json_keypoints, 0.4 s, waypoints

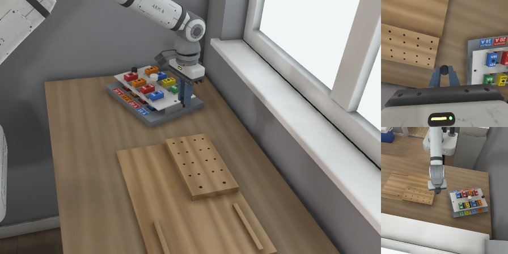R 679 153 144, 0 -1 -100, -32 95 -1, 19. Camera 309 -837 776, 31 76 -57, 94 -32 7
{"arm": {"points": [678.9, 153.8, 264.0, 685.5, 134.7, 144.2, 673.1, 171.3, 143.9]}}

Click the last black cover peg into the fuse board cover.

{"arm": {"points": [692.7, 264.3, 238.5, 696.9, 254.8, 118.5, 690.0, 273.6, 118.4]}}
